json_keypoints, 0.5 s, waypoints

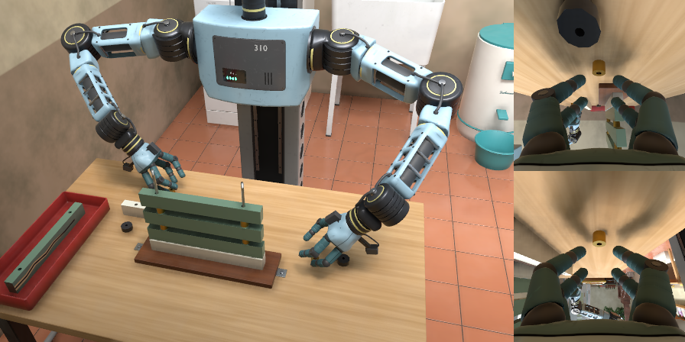R 309 -179 44, -1 67 -74, -100 0 0, 35, tips 18 -26 131, 19 26 131, -19 26 131, -19 -26 131. L 474 240 44, 0 -67 -74, 100 0 0, 36, tips 19 26 131, 19 -26 131, -19 -26 131, -19 26 131. Base. Camera 1229 345 839, -77 -23 -60, -26 96 -4
{"right": {"points": [310.1, -259.5, 132.9, 337.1, -179.0, 43.6, 281.7, -179.3, 43.8], "thumb": [18.4, -25.6, 130.7], "index": [18.6, 26.1, 130.6], "middle": [-18.6, 25.9, 130.5], "ring": [-18.6, -25.8, 131.3]}, "left": {"points": [472.9, 320.1, 133.6, 501.5, 240.0, 44.4, 445.6, 239.8, 44.2], "thumb": [18.5, 25.8, 130.7], "index": [18.6, -26.3, 131.3], "middle": [-18.6, -25.8, 130.7], "ring": [-18.6, 26.1, 130.8]}, "base": [0.0, 0.0, 0.000]}

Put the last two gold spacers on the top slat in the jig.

{"right": {"points": [310.2, -260.3, 117.3, 337.9, -180.2, 27.9, 282.0, -180.4, 27.9], "thumb": [18.4, -26.0, 130.3], "index": [18.6, 26.1, 130.5], "middle": [-18.6, 26.0, 130.5], "ring": [-18.6, -25.7, 131.3]}, "left": {"points": [472.3, 319.5, 117.3, 501.1, 239.7, 28.0, 445.2, 239.4, 27.6], "thumb": [18.5, 26.6, 130.6], "index": [18.6, -26.6, 130.5], "middle": [-18.6, -25.5, 130.6], "ring": [-18.6, 26.2, 130.7]}, "base": [-0.2, 0.0, 0.000]}
